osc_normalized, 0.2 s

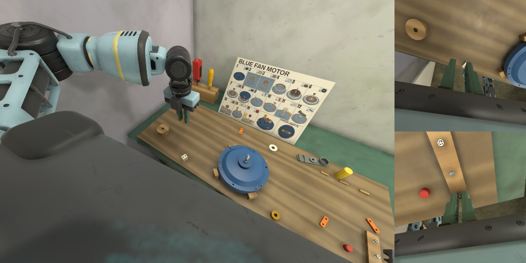R 293 -424 43, -1 0 -100, -18 -98 0, 8. L 432 260 189, 0 1 -100, -2 -100 -1, 18. Base. Camera 114 35 573, 57 30 -77, 46 -89 0

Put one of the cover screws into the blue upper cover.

[-0.003, 0.005, 0.056, 0.000, 0.000, 0.000, 1.00, 0.000, 0.000, 0.000, 0.000, 0.000, 0.000, 0.67, 0.000, 0.000, 0.000]
